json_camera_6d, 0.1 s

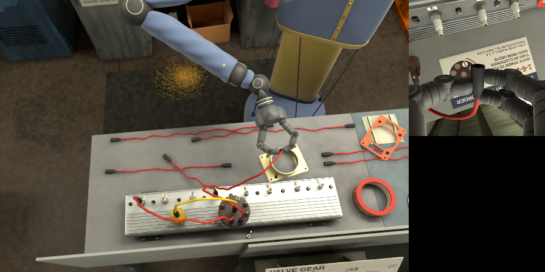R 280 62 1191, 30 95 -9, 91 -32 -26, 8, tips 0 -16 157, 15 16 159, -15 14 159. Base. Camera 1350, -3 -41 -91
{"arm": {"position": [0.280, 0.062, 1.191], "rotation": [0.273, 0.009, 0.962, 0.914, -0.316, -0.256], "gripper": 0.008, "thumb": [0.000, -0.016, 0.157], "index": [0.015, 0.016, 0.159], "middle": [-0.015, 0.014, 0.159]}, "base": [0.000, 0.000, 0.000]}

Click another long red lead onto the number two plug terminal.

{"arm": {"position": [0.311, 0.089, 1.212], "rotation": [0.210, 0.117, 0.971, 0.925, -0.345, -0.158], "gripper": 0.000, "thumb": [0.000, 0.004, 0.144], "index": [0.015, -0.002, 0.149], "middle": [-0.015, -0.004, 0.149]}, "base": [0.000, 0.000, 0.000]}
